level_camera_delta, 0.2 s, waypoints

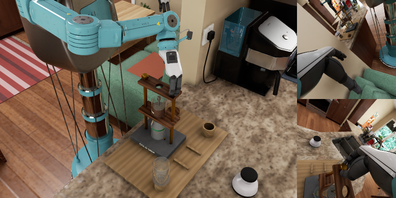R 81 611 747, 0 100 0, 12 0 -99, 17, tips 14 30 124, 20 66 126, 4 58 125. L 80 694 1530, 0 100 0, -26 0 97, 96, tips 15 12 123, 21 -106 124, 4 -106 125. Base. Camera 938, -1 66 75, 100 1 0

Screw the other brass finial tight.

R501500500500500500508t501494500i499505500m501509500 L500500500 B500500500
